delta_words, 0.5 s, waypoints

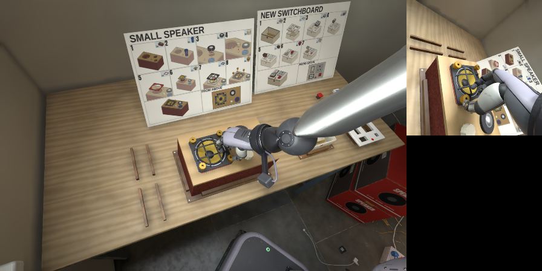R 108 480 238, -2 100 1, -83 -2 55, 17, tips 9 18 103, 12 58 103, 5 37 62, -8 34 55. Base. Camera 630, 8 85 52, 100 -9 0

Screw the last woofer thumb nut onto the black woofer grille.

R right 2 near 2 close 6t507506501i497499499m500500500r500500500
